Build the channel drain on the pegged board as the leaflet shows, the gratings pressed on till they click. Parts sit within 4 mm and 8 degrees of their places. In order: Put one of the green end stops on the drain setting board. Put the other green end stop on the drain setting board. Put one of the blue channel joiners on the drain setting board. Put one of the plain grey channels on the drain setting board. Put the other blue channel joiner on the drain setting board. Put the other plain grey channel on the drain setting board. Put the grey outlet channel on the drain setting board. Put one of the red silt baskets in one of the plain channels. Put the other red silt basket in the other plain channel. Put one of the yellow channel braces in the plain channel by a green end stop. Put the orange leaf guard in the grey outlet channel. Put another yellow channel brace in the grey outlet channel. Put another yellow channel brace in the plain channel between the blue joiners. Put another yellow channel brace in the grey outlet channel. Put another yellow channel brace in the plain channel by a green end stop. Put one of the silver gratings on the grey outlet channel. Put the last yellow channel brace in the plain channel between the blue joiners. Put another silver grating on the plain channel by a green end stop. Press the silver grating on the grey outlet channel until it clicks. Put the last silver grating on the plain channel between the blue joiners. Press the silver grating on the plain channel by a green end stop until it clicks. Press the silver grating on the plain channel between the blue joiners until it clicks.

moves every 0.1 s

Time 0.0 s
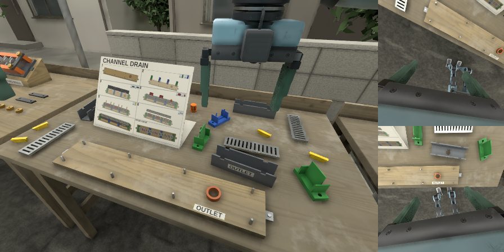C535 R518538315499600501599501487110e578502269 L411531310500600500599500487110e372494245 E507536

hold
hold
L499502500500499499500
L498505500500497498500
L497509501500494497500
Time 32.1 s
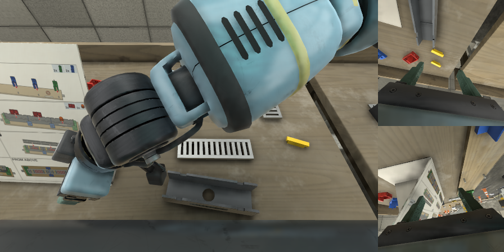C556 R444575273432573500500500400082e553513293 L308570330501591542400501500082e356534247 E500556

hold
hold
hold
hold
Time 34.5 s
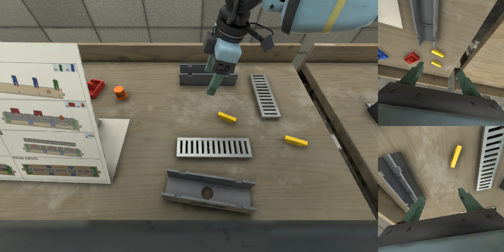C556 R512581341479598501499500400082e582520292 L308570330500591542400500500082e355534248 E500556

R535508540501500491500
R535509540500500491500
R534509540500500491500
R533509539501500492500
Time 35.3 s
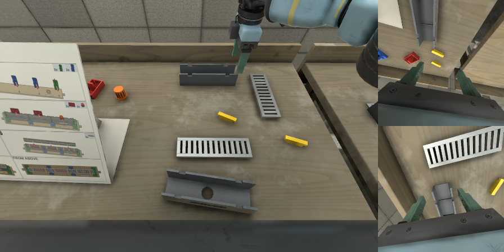C556 R536587368499600500499500400079e566529297 L308570330500591542400500500082e355534248 E500556

hold
hold
hold
B500503500
B500509500
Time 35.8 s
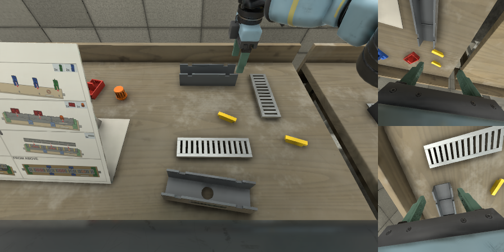C556 R536587368500600501499501400079e566529297 L308569330500591542400500500082e355534248 E500556

B500516500
B500522500
B500527500
B500531500
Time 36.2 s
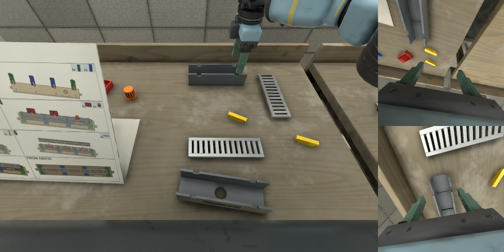C556 R536587368499600501499501400079e565529297 L308570330500591542400500500082e353534248 E500556

B500533500
B500534500
B500533500
B500532500
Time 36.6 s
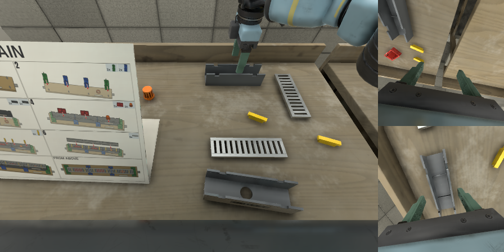C556 R536587368500600501499501400079e565529297 L308570330500591542400500500082e353534248 E500556

B500528500
B500524500
B500519500
B500514500
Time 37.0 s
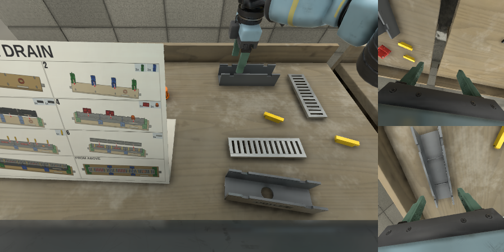C556 R536587368500600501499501400079e567529297 L308570330500591542400500500082e355534248 E500556

B500507500
hold
hold
R502513499 B500500500
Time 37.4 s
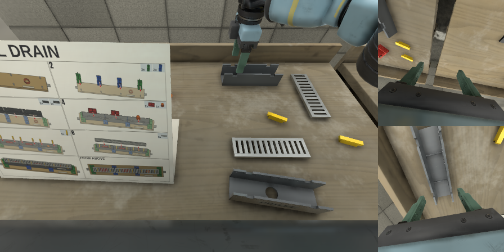C556 R536587368500600501499501400079e566529297 L308569330500591542400500500082e355534248 E500556

R501524499
R501529499
R501526499500500500469
R501516499
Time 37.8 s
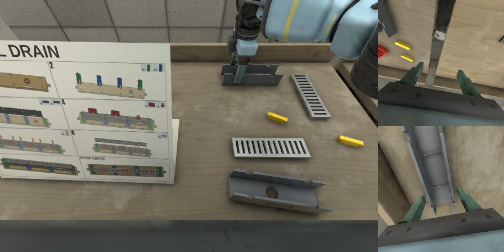C556 R537598367500600501499501400072e568534297 L308570330500591542400500500082e355534248 E500556

R501506500
hold
hold
hold
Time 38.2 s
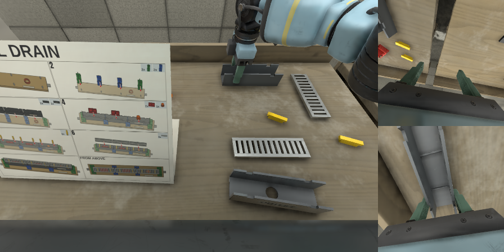C556 R537599368500600501499501400056e568535297 L308570330500591542400500500082e355534248 E500556

R500491500 L505499501499505500500
R500480500500500500490 L510498502498511500500
R500468500 L514497502497515500500
R500462500 L516498502496517501500
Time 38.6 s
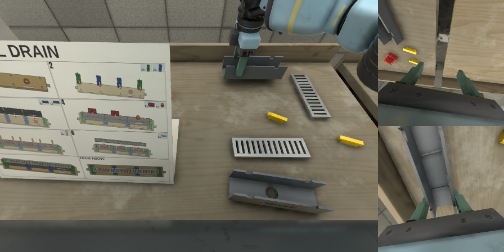C556 R537590367499600501499501400056e568531297 L312569331507592538402500518082e356533251 E500556

R500464500 L517499503496519501500
R500472500 L517500503496519501503
R500483500 L517501503496519501500
R500493500 L517501503496519501500
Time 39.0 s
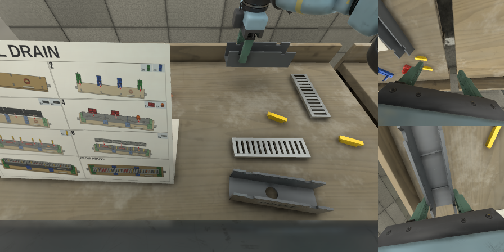C556 R537579367499600501499501400056e567525296 L320569332515594529411500545085e360532257 E500556

R500498500 L517502502496518502500
L516502502496518502500
R500499500500500499500 L516503502497519502500
L516503503497519503500
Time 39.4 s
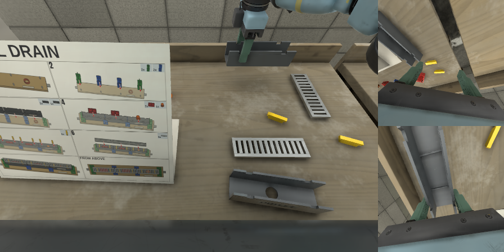C556 R537579367500600501499501400056e567525296 L327570333519596520427500569085e363531262 E500556

L515503502497519503500
L515503502497518503500
L516503502498518503500
L515503502498519503500
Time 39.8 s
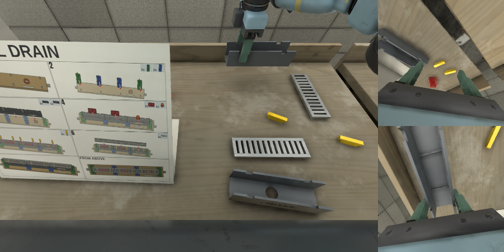C556 R537579367500600501499501400056e567525296 L334571334518598511450500586085e364532264 E500556

L514503502498519503500
Re500500499 L515504503498519503503e502498502
L515504503498518504500
L514503503499518504500
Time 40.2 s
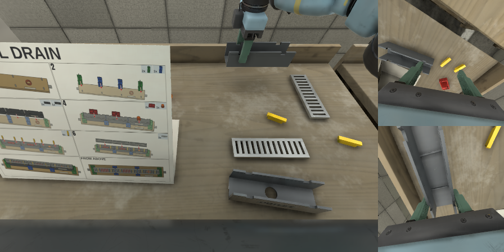C556 R537580368500600501499501400056e567526297 L340574336514599503476500597085e365532265 E500556

L514504503499519503500
L514504503499519503500
L514504503500518504500
L514504503500518504500
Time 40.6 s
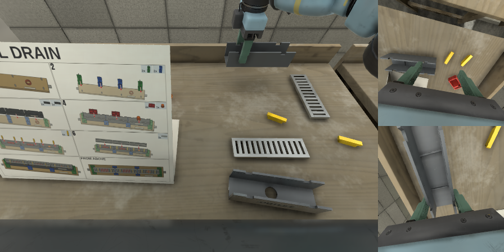C556 R537580368500600500499500400056e567526297 L347575337509600499505500600088e365534265 E500556

L514503504500519504500
L514503504501519503500
L514504504501519503500
L514505504501518504500e498499498
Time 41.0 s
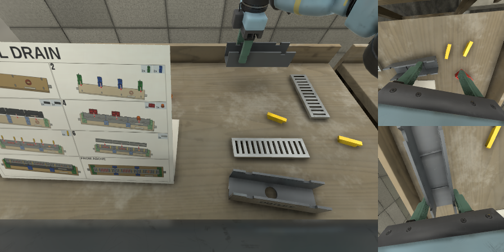C556 R537580368500600501499501400056e567526297 L353577339503600499534500594088e365535265 E500556

L514505505501518504500
L514503504502518503503
L514504505502519503500
L513506504502518503500
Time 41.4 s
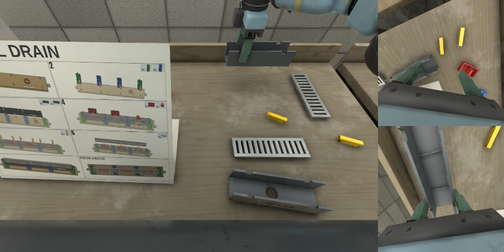C556 R537579368500600501499501400056e567526296 L359578340497600501559501581091e364534264 E500556

L512505504502516502500
L509503503502512501500
L505502501501507501500
hold
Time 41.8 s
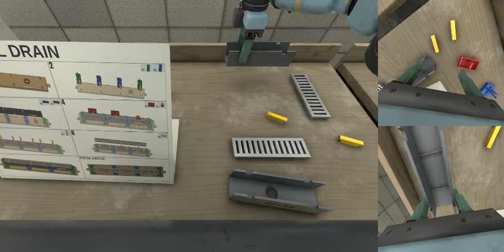C556 R537579368500600501499501400056e567526296 L362580341495600504570500571091e363535263 E500556

hold
L500500500
hold
B499502497
B497506493
B494510488
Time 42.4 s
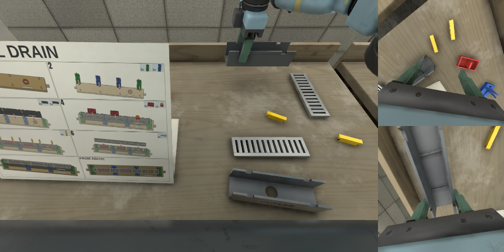C556 R537579367500600500499500400056e566526296 L362580341495600504570500571091e363535263 E500556

B491513483
B489517478
B488521474
B486524470
